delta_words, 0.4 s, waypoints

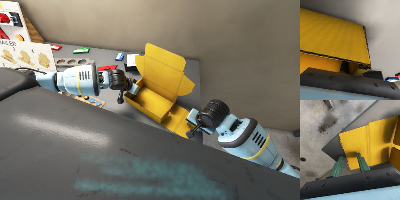R 211 564 228, 1 98 19, -81 -10 57, 41. L -79 564 451, 29 86 42, -82 -1 57, 9. Base. Head 21 56. Camera 586, 0 83 56, 100 0 0

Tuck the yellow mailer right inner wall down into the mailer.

R left 1 down 8 away 3 L left 1 down 16 near 2 tipaway 2 tipright 1 close 1 B500500500
